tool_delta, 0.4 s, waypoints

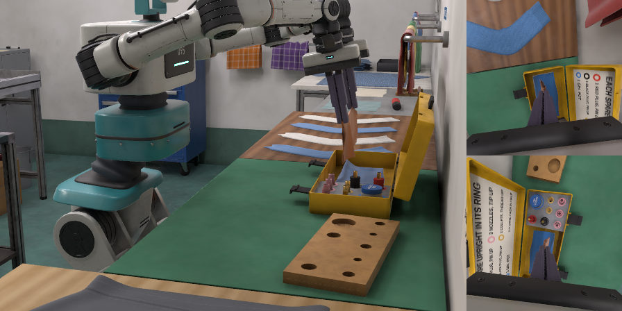R 261 275 1526, 21 98 1, -94 20 27, 2. L 321 276 1734, 18 97 -13, 94 -21 -28, 2. Base. Camera 1265, 0 23 97, 100 1 0

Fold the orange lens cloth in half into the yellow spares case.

R497458531505500500498 L508541531496501500498 B500500500
